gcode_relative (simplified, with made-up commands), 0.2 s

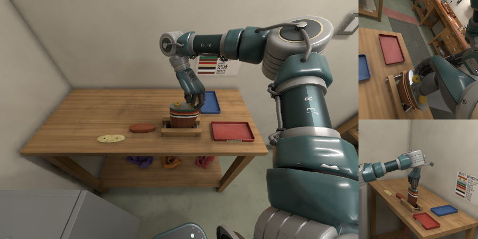R 520 -199 1001, 2 2 -100, -91 -41 -3, 33, tips 15 23 124, 24 71 125, 7 71 125, -10 40 66, -22 39 59. Base. Head -18 48. Camera 138 -17 1368, 63 -21 -75, -30 -95 1

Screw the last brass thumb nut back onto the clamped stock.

G91 G1 X0.0 Y-0.2 Z0.3 A-0.4 B0.0 C23.7 S32.8
